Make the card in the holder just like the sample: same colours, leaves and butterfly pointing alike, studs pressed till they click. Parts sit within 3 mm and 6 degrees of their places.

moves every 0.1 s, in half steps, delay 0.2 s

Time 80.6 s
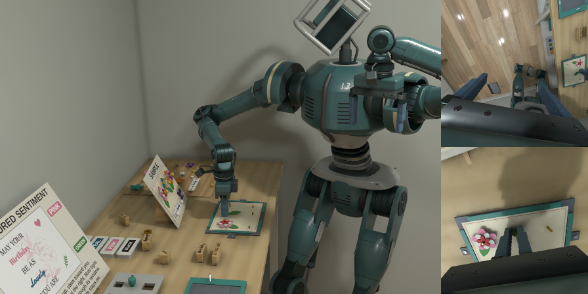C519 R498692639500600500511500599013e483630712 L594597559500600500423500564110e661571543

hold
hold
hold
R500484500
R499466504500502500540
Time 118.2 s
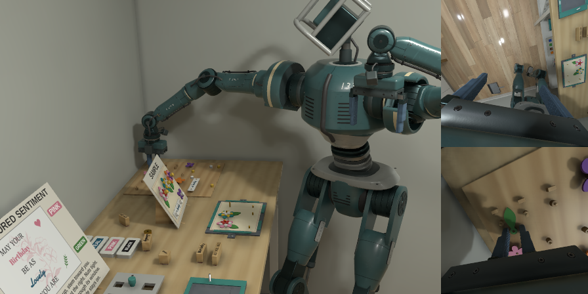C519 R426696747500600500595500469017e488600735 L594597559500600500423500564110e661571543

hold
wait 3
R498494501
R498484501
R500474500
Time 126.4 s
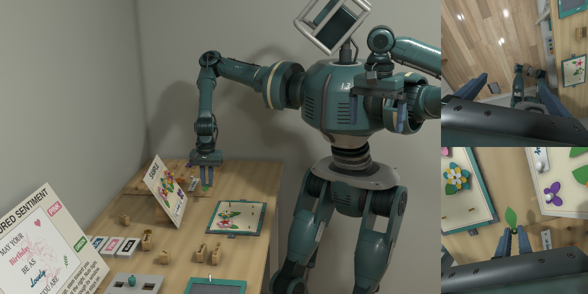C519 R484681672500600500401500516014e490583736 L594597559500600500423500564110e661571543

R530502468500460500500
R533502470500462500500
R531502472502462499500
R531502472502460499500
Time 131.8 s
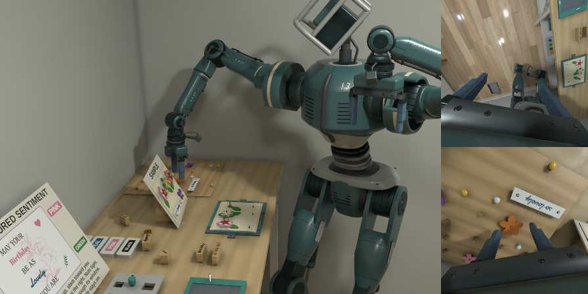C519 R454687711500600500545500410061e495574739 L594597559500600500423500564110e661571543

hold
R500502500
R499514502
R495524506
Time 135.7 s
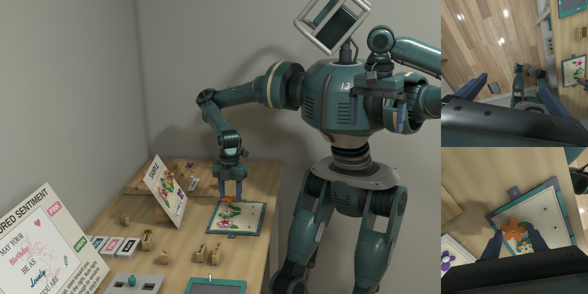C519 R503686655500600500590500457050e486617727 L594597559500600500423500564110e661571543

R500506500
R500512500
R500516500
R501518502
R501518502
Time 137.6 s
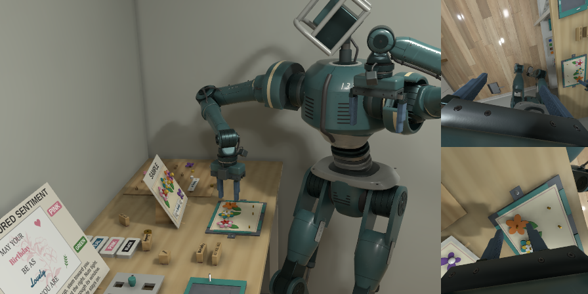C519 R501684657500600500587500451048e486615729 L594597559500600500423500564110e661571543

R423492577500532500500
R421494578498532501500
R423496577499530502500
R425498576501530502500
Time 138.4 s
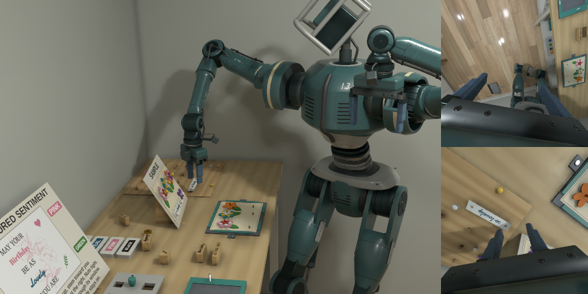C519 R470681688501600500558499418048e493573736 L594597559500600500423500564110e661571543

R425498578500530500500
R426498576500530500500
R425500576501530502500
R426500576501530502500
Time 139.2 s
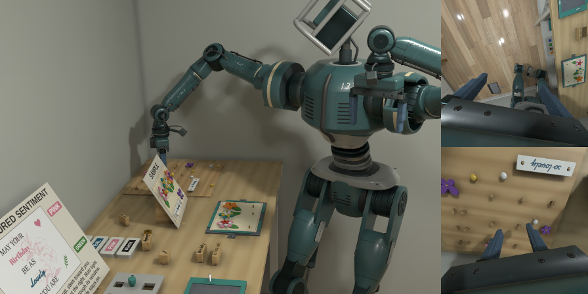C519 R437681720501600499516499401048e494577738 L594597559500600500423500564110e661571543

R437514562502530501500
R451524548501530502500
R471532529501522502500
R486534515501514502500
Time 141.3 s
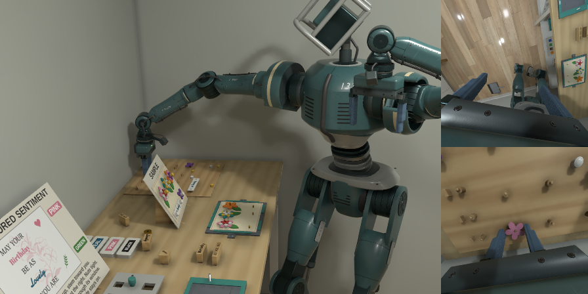C519 R420693737500600500485500401040e487602733 L594597559500600500423500564110e661571543

hold
R502484499
R502464499500502500500
R503438497500512500500
R511424488500520500500
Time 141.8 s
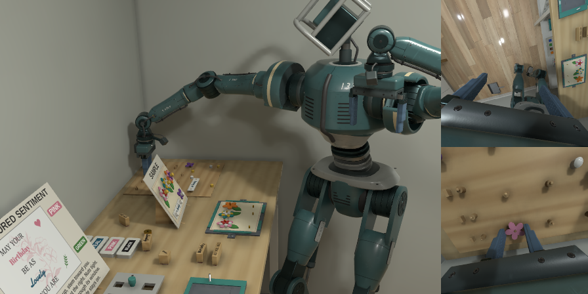C519 R420692736500600500485500401038e487601733 L594597559500600500423500564110e661571543

R528426467500526500500
R548444442498528499500
R562470428498528499500
R568488420498528499500
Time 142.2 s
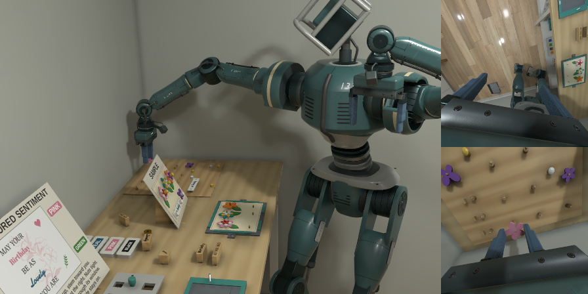C519 R423678733499600501472500404038e490587737 L594597559500600500423500564110e661571543

R567498418498526501500e517456501
R567502418500526500500
R569502415498528499500
R569502417498528499500
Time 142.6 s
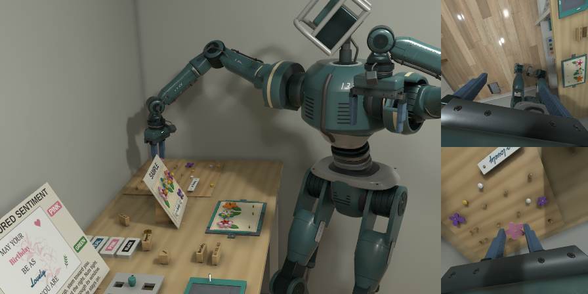C519 R437673717500600500454500411038e495573738 L594597559500600500423500564110e661571543

R567502418498528501500
R567502418500528500500
R569502417499528498500
R569502417498528499500
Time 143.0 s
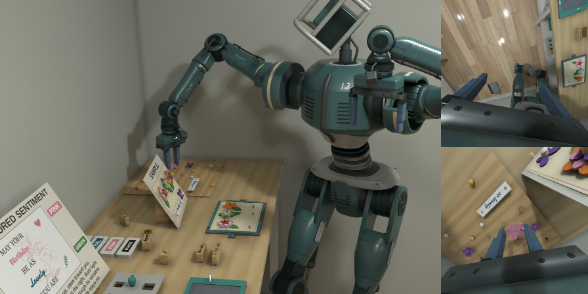C519 R452674700499600500437500422038e495567735 L594597559500600500423500564110e661571543

R572502418498528499500e485516492
R574502420500528500500
R575502424500528500500
R579504427499528498500
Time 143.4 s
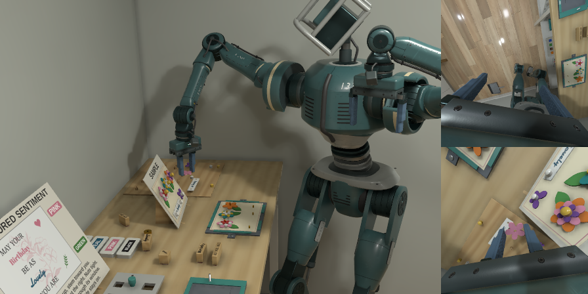C519 R467673683500600500423500437038e493567732 L594597559500600500423500564110e661571543

R584504430499528498500
R587506435500526500500
R584512446500526500500
R580518453500526500500e509690495
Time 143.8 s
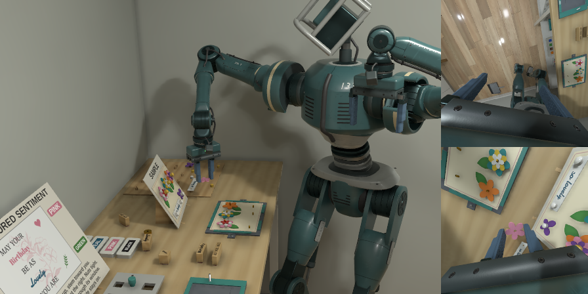C519 R484674667500600501411501454038e488580732 L594597559500600500423500564110e661571543

R564532462500526500500e517658478
R545548470500526500500
R525554486500520500500
R510544497500512500500
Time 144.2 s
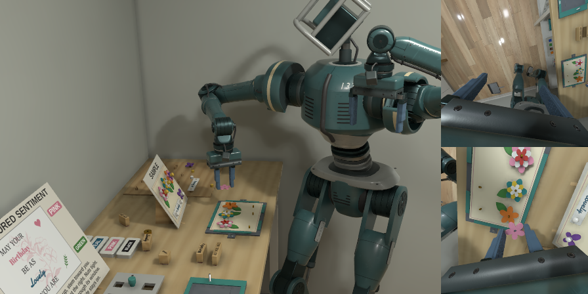C519 R499676658500600500405500469038e488616731 L594597559500600500423500564110e661571543

R502528501
hold
hold
hold
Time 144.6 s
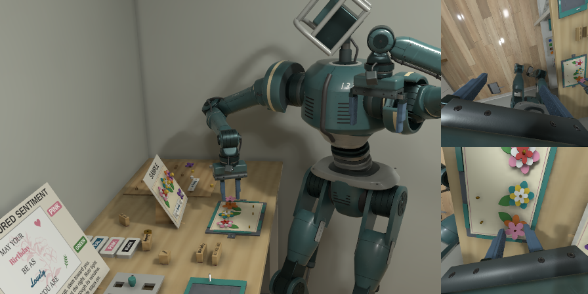C519 R503686655500600500402500482038e491626729 L594597559500600500423500564110e661571543

R500506500500502500500
R501510502500504500500
R501514502
R499514502
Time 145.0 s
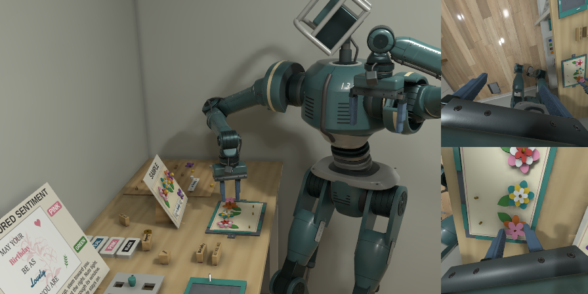C519 R503687655500600500401500483038e491626730 L594597559500600500423500564110e661571543

R500514500
R500514500
R500512500
R500506500500500500510
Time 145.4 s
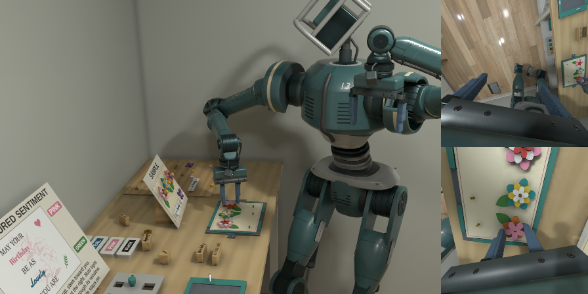C519 R503690656500600500401500484038e492627730 L594597559500600500423500564110e661571543

R500502500500500500507
hold
hold
hold
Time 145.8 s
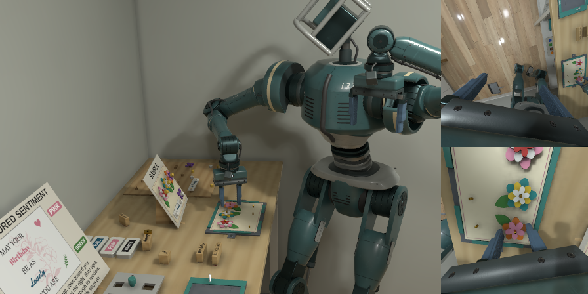C519 R503691655500600500401500484045e492628730 L594597559500600500423500564110e661571543

hold
R500484500
R499466502500498500492
R494456514500486500500
R484458530500472500500
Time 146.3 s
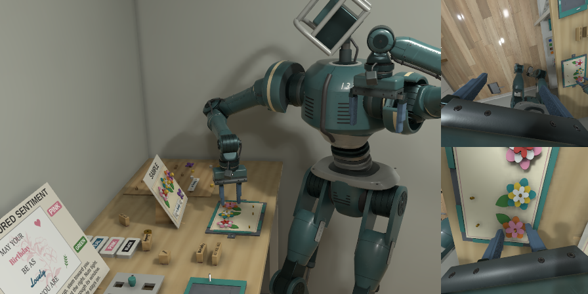C519 R503689656500600500401500484045e492627730 L594597559500600500423500564110e661571543

R476470547500466500500
R473482556500466500500
R469492563500466500500e486308481
R466494570500466500500e504326472
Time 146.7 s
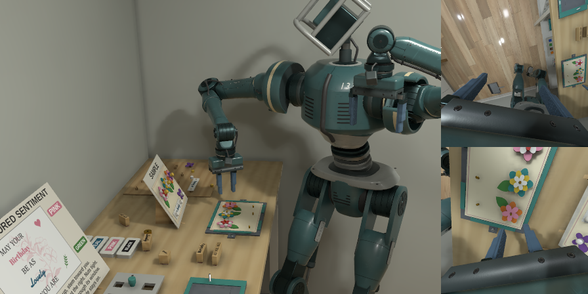C519 R499682663500600500407500464037e488609734 L594597559500600500423500564110e661571543

R462494576500464500500
R462496578500462500500
R462498578500462500500
R464498575500462500500
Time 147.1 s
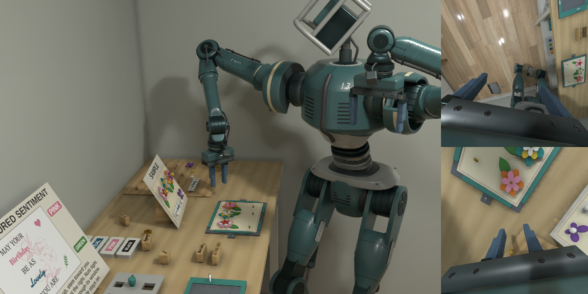C519 R493681678500600500419500441037e488572729 L594597559500600500423500564110e661571543

R462496576500462500500
R461498574502462499500
R456498571502462499500
R449498567500460500500
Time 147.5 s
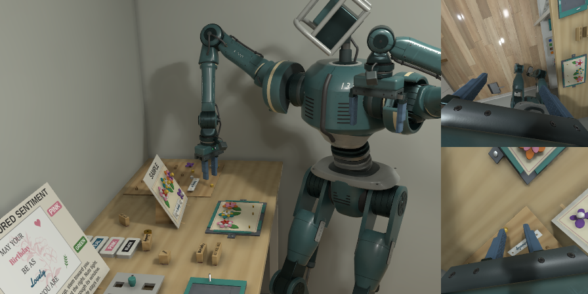C519 R485681694500600500439500421037e493557724 L594597559500600500423500564110e661571543

R443498561501460502500
R437500550502460499500
R430500533501460498500
R425500514501462498500
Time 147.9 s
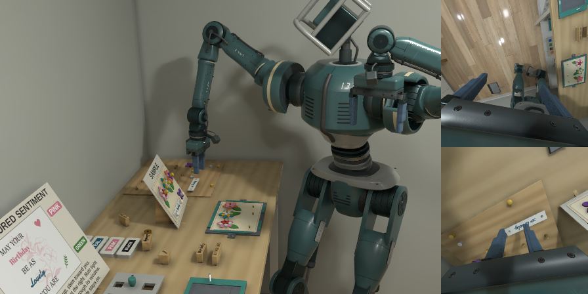C519 R474681707500600500463499407037e495555725 L594597559500600500423500564110e661571543

R424500495502462499500
R423500479502460501500
R426500468500460500500
R427500463500462500500
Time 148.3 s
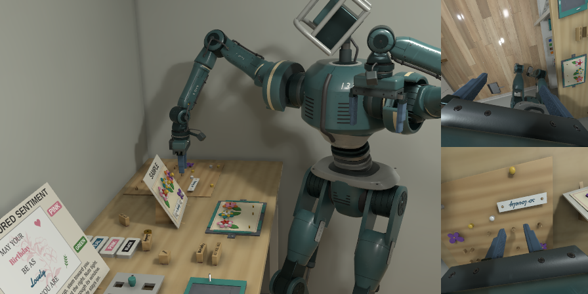C519 R457681709501600500491500400037e496564734 L594597559500600500423500564110e661571543

R429502463500462500500
R433506463502462499500
R442514467502462499500
R453520474501462502500
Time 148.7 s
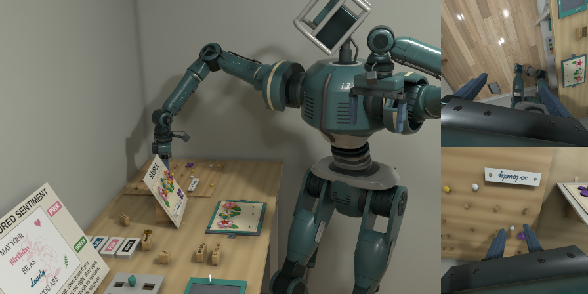C519 R442681701501600500520500402037e491576735 L594597559500600500423500564110e661571543

R468526482501468502500
R483530491501478502500
R494526495500490500500
hold
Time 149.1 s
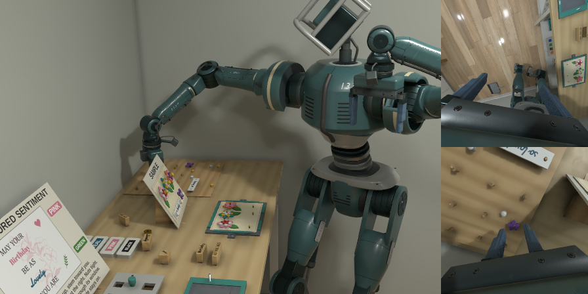C519 R433686697500600500543500410037e487592734 L594597559500600500423500564110e661571543

hold
R500502500
R499512502
R500522506
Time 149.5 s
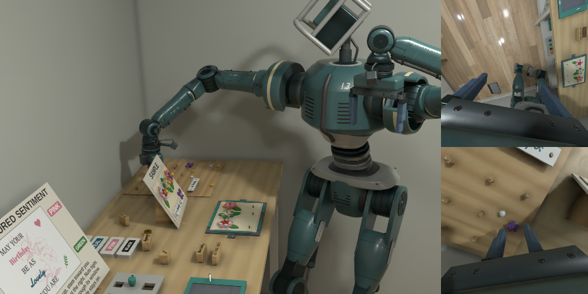C519 R433688696500600500546500411037e487597734 L594597559500600500423500564110e661571543

R499522504
R501514502
R499506498
R500502500
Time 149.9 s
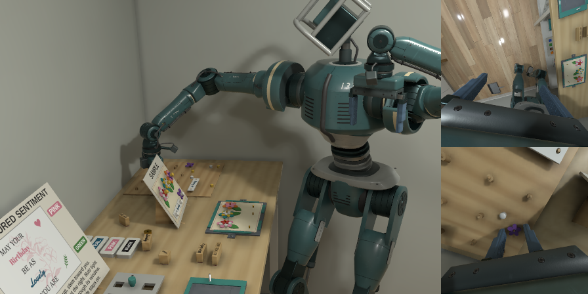C519 R432692697500600500546500411037e487599734 L594597559500600500423500564110e661571543

hold
R500500500500500500485
R500500500
hold
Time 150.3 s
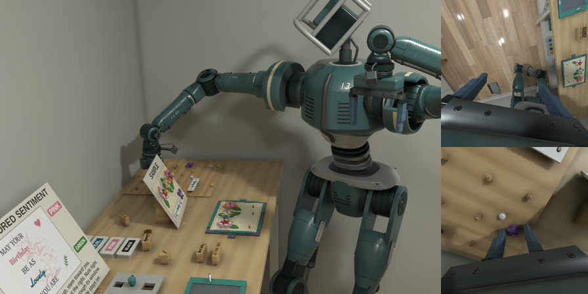C519 R432692697500600500545500411037e487600733 L594597559500600500423500564110e661571543

hold
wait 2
R500484500
R502466501
R520450511
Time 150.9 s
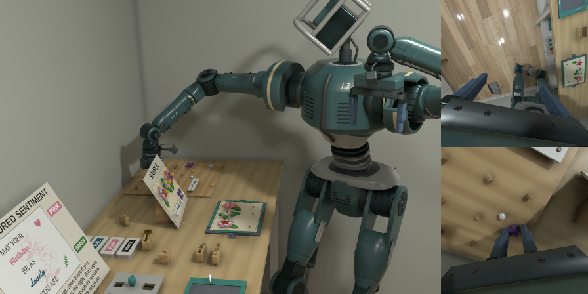C519 R432693697500600500545500411026e487600733 L594597559500600500423500564110e661571543

R540446522
R565460535500500500500
R584482546500502500500
R594494550
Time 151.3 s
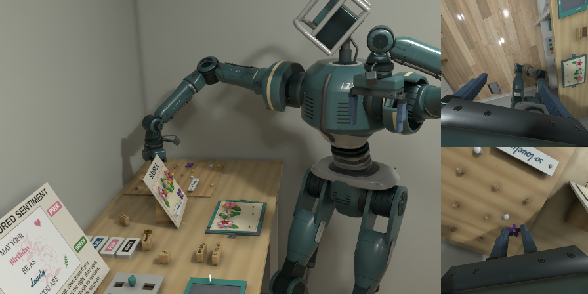C519 R436683699500600500546500411026e488585734 L594597559500600500423500564110e661571543

R597498546
R600500529
R600500508500498500500
R596502478500490500500
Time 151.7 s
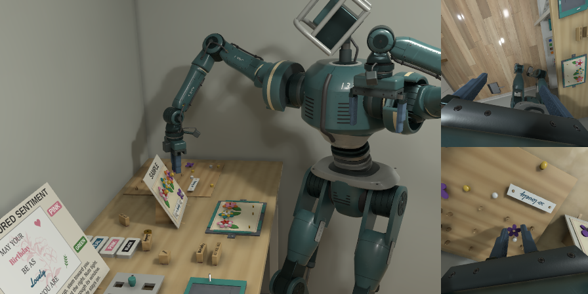C519 R456681709500600500545500411026e495566734 L594597559500600500423500564110e661571543

R588502451499480498500
R577502427499474498500
R564502414499472498500
R555504405499472498500
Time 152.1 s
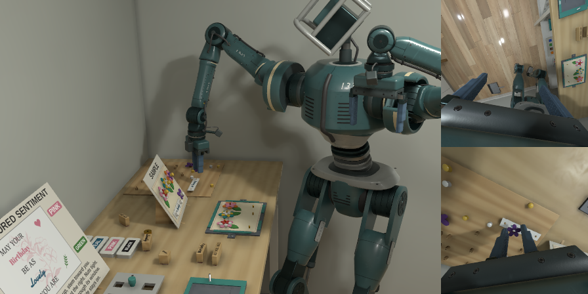C519 R474681707499600500549500413026e497556729 L594597559500600500423500564110e661571543

R548504400499472498500
R546504401502472499500
R543504404500474500500
R536504418500476500500
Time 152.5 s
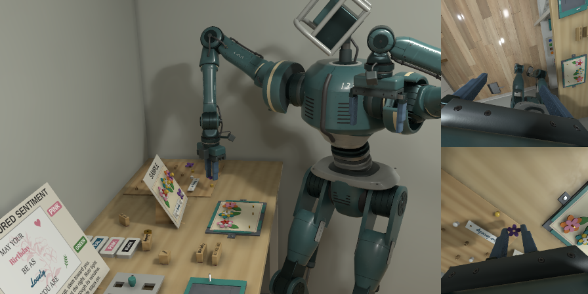C519 R488681689500600500566500425026e492562727 L594597559500600500423500564110e661571543

R529504437499480498500
R528504446499484498500
R526506446500484500500e514672527
R528510446500480500500e528692509
